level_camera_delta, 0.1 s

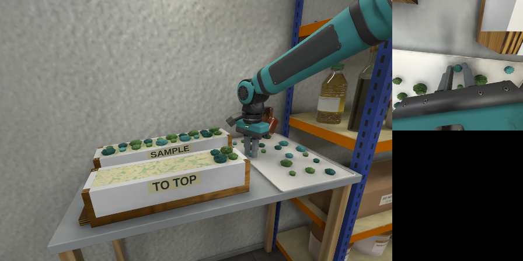R 185 317 635, 0 100 0, -55 0 84, 23. Camera 334, -2 33 94, 100 5 0

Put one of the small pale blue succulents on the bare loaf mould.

R500500500500500500499
